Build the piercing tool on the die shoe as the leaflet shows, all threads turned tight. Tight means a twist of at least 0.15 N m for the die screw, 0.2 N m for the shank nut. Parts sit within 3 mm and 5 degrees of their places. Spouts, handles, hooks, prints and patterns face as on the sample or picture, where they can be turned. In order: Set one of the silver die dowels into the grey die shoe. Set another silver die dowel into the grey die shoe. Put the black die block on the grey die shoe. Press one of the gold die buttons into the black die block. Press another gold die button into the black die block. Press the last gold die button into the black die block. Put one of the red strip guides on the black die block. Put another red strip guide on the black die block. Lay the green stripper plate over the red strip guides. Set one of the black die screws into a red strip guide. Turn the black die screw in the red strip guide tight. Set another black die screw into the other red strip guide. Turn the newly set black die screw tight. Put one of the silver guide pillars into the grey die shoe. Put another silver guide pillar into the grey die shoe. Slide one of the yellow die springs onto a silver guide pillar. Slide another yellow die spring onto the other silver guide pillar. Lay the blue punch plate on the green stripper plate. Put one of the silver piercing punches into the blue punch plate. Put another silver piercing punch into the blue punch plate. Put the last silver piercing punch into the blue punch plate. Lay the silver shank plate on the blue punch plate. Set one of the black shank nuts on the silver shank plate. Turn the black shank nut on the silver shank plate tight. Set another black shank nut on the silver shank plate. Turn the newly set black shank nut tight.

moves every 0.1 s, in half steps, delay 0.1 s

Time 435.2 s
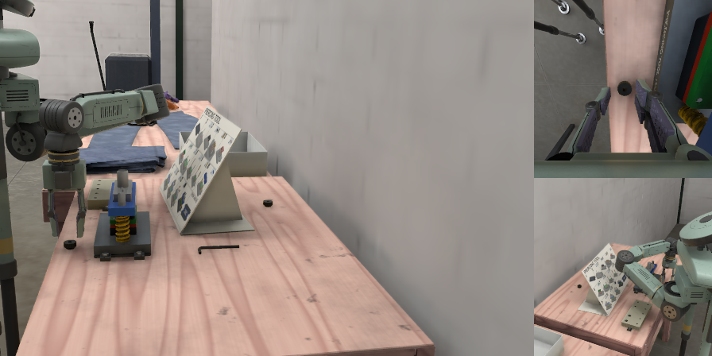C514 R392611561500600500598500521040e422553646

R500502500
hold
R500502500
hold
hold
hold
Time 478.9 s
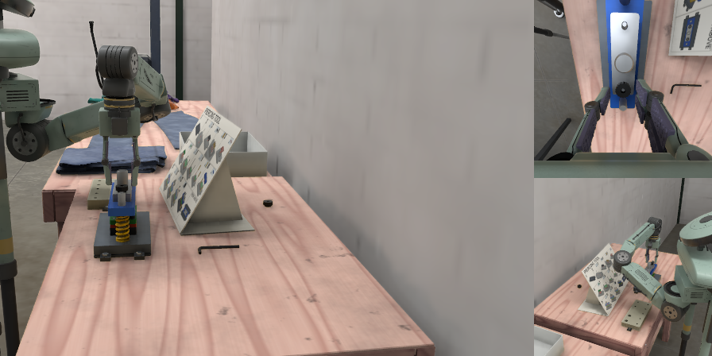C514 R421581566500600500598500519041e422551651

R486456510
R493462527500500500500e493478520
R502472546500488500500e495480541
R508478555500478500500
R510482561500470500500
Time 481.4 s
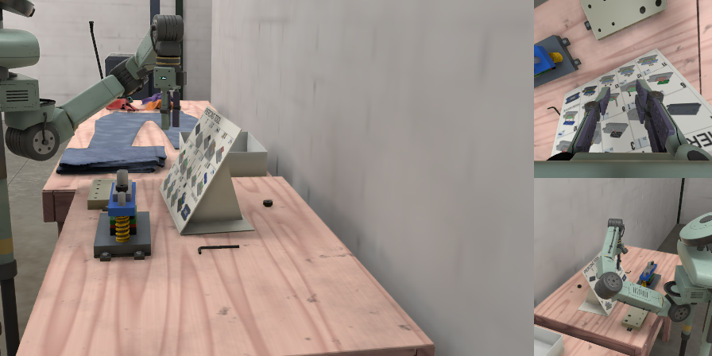C514 R434565653500600500514500599041e392543721

R494500611502468501500e416488553
R492500612502466501500e411486545
R489498608500466500500e423498539
R496500610500466500500e437508534
R504500608502464501500
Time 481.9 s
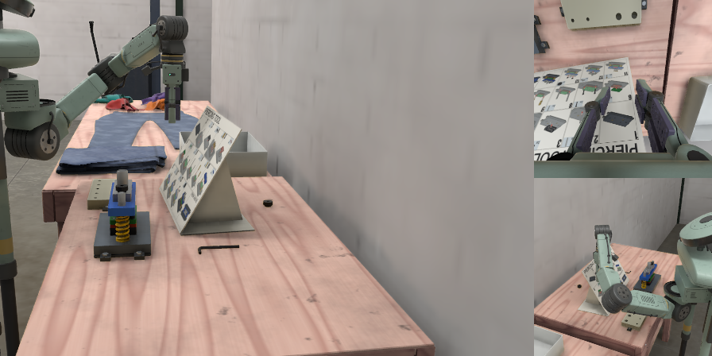C514 R432565682500600499484501599041e372543734

R518500599502466501500
R532500586503468500500
R549502569501468498500
R559502555500466500500
R564504538500464500500e530488482
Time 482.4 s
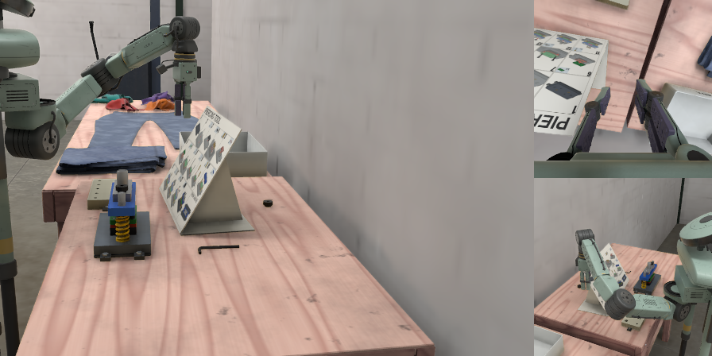C514 R438565703500600499458500591041e366545738

R563504525498462499500
R558506515498462499500
R557512509497462498500
R558518505496464499500
R557522499494464498500
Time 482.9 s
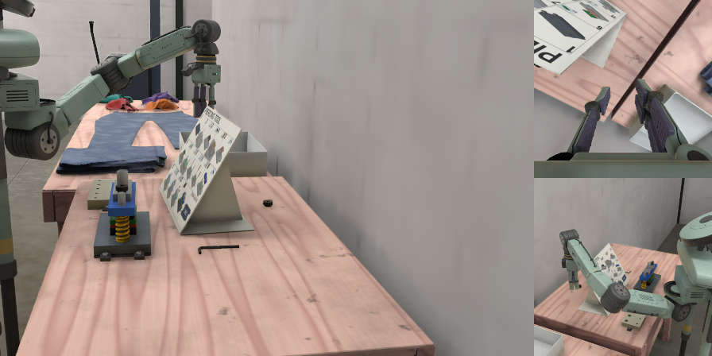C514 R455567711500600496428503570041e374543734

R557526496493464500500
R556532493493462500500e533510484
R555534492493464500500e533510484
R553534491493464500500e536514484
R553538491492464501500e536518484
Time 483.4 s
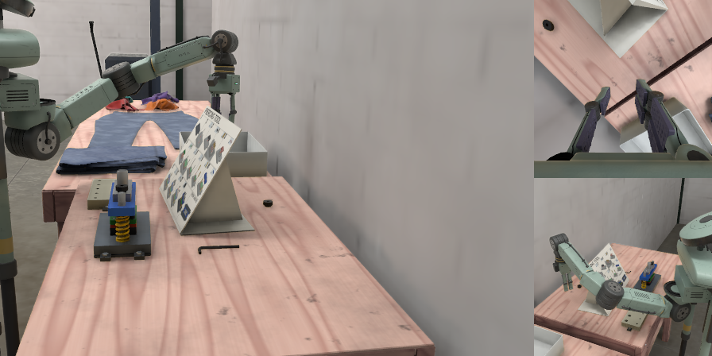C514 R468574710501600490411505546041e384546729

R553542488492464501500
R550544484492464501500
R549546483493464503500
R547550482492464504500
R546548481490466503500
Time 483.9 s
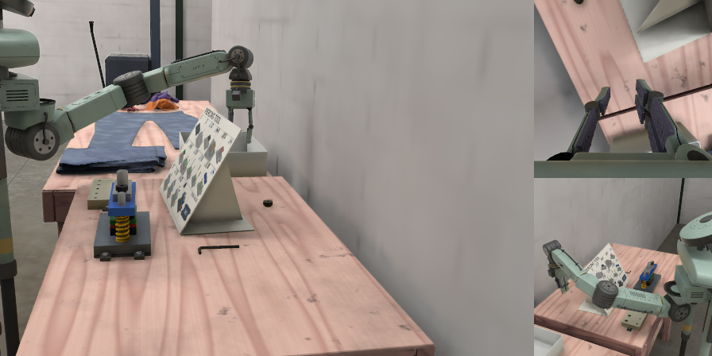C514 R482586706503599483401504511041e394552725

R542544483490466503500
R536538484492470504500
R529532486495474504500
R524526487496478502500
R513514495
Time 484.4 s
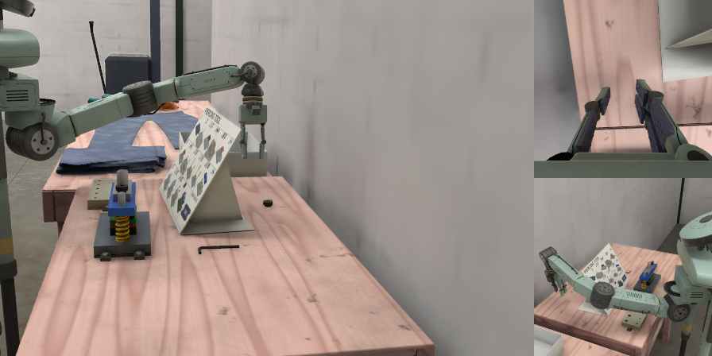C514 R492596702504597477401500484041e402559720

R506504499499496502500
R500500500
R498500499500500500500
R500500500
Re496490499
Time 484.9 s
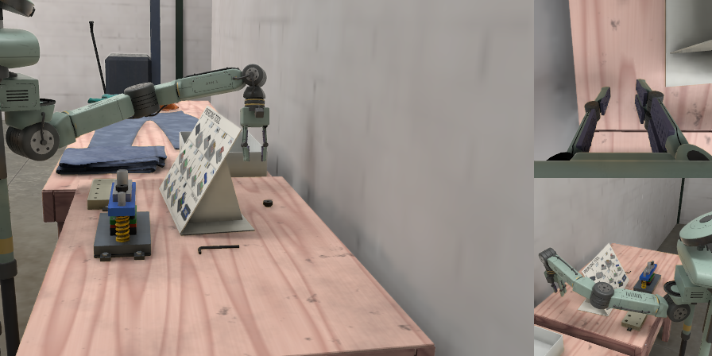C514 R493598701504597477402499480041e403560719

Re493474495
Re491460491
Re492454487
Re492454484
Re493456483
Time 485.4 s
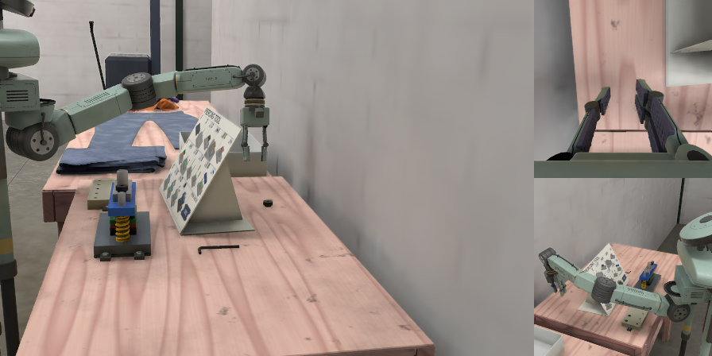C514 R493597701504597477402500480041e401553718

Re494458481
Re496460478
Re497462473
Re498464472
Re500468473
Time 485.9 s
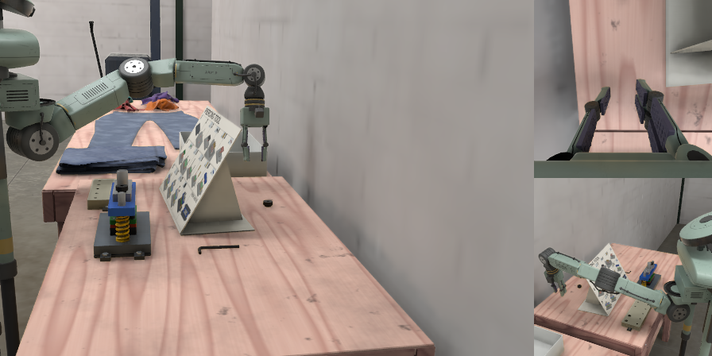C514 R493597701504597477402500480041e400542712

hold
hold
hold
R501492491496500499500
R503484478490500497500e499508509
R507484459479500495500e499522522
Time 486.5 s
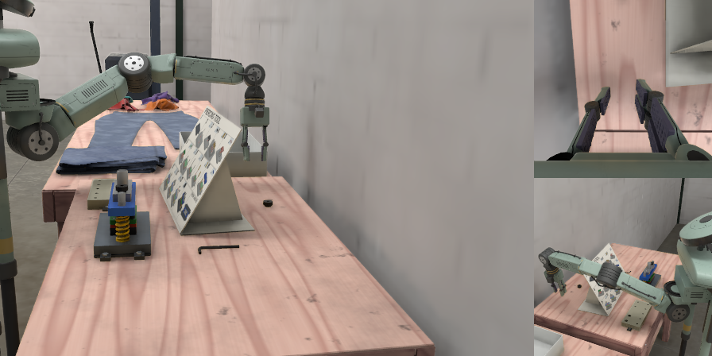C514 R493597700505597476402500480041e400538709

R513494440472500495500e500540532
R517504421466500493500e503554537
R518512405463500493500e508568537
R519520398463500493500e512582535
R521524397464500492500e514592529
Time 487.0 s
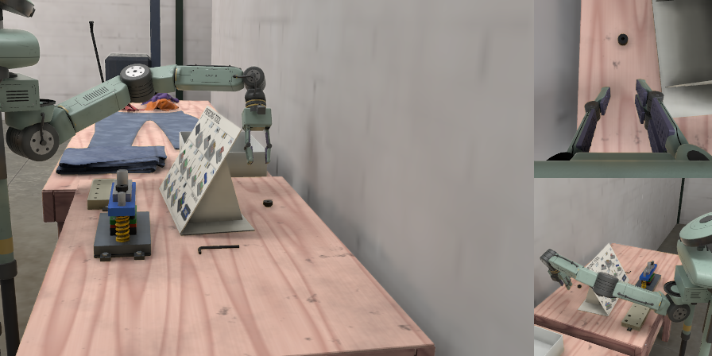C514 R496596684509588453402500480041e401549716

R521528402467500491500e513586519
R520528403470500494500
R517528414478500497500
R514528429487500498500
R508530454
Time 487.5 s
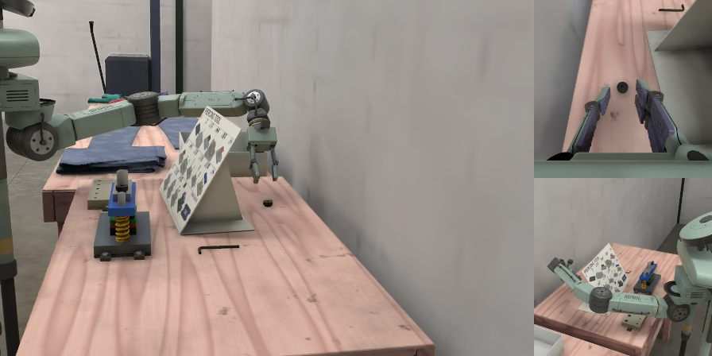C514 R501602661513572432402500480041e405568719

R504532473498500499500
R503526490
R501518498
R500510500
R499506502
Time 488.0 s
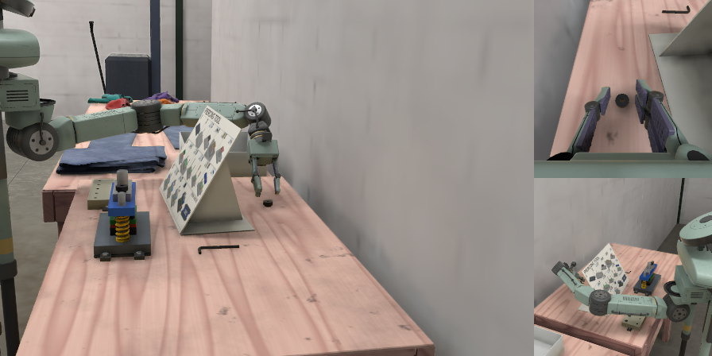C514 R503609652514570430402500480041e407572718

R500502500
hold
R500500500
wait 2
R500504500
R501510498
R501518498e504502498
